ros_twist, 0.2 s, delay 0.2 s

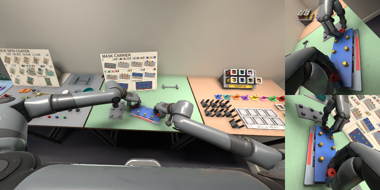R 418 -99 45, -1 1 -100, 76 65 0, 18, tips 16 31 123, 25 65 124, 6 65 125, -13 40 59. L 480 69 45, 0 1 -100, -25 97 0, 18, tips 18 -30 123, 25 -66 125, 6 -64 124, -13 -40 59. Base. Camera 126 1 619, 62 2 -78, 3 -100 0

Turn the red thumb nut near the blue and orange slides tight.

right_twist: {linear: {x: 0.004, y: 0.001, z: 0.002}, angular: {x: 0.00, y: 0.04, z: -1.50}}
right_gripper: {position: 0.004}
right_thumb: {thumb_x: -0.005, thumb_y: -0.011, thumb_z: 0.006}
right_index: {index_x: 0.000, index_y: 0.000, index_z: 0.000}
right_middle: {middle_x: 0.000, middle_y: 0.008, middle_z: 0.001}
right_ring: {ring_x: 0.000, ring_y: 0.000, ring_z: 0.000}
left_twist: {linear: {x: -0.001, y: -0.004, z: 0.001}, angular: {x: 0.00, y: 0.03, z: -1.48}}
left_gripper: {position: 0.003}
left_thumb: {thumb_x: 0.000, thumb_y: 0.000, thumb_z: 0.000}
left_index: {index_x: 0.000, index_y: 0.000, index_z: 0.000}
left_middle: {middle_x: 0.000, middle_y: 0.000, middle_z: 0.000}
left_ring: {ring_x: 0.000, ring_y: 0.000, ring_z: 0.000}
cmd_vel: {linear: {x: 0.000, y: 0.000}, angular: {z: 0.00}}
